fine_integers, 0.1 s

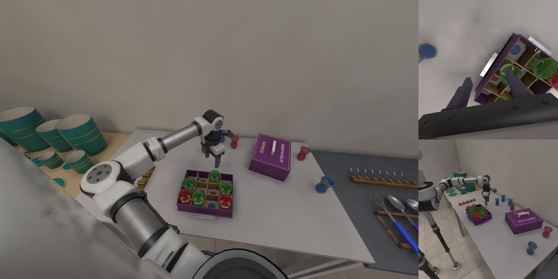R 634 243 123, 0 0 -100, -40 -92 0, 66. Base. Camera 244 41 633, 66 37 -65, 49 -87 0
63384,24334,12335,30742,-6441,-60,6648,0,0,0

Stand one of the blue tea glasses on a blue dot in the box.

67514,28031,12196,30794,-6384,-4,7262,3,1,0
